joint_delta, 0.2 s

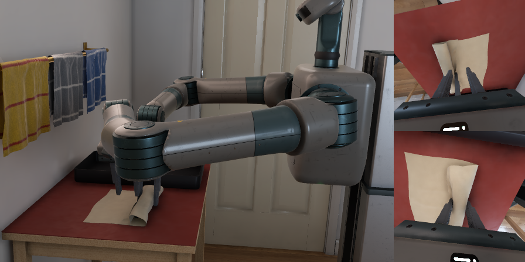R joints 85 25 -95 108 84 -77 -7, 542 -25 17, 0 14 -99, -100 -1 0, 38. L joints 84 32 -87 104 91 -72 -19, 587 40 73, -1 -34 -94, 100 0 -1, 43. Torso joints 617. Base. Camera 272 1220 539, 10 -97 -23, -99 -11 3

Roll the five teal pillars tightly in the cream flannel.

R501500500500501500500499 L486488509444515536446497 B500500500
